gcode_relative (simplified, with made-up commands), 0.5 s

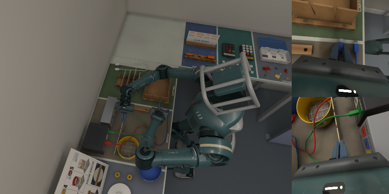R 521 29 53, 2 58 -81, 100 -4 0, 2. L 295 -99 17, -10 -61 -78, -99 17 0, 14. Base. Camera 354 508 1221, 4 -50 -87, -99 -15 4

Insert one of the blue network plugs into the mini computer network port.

T1 G91 G1 X0.0 Y0.0 Z0.0 A0.0 B0.0 C0.0 S0.0
T2 G91 G1 X12.6 Y20.9 Z50.6 A0.0 B-0.1 C6.8 S0.0
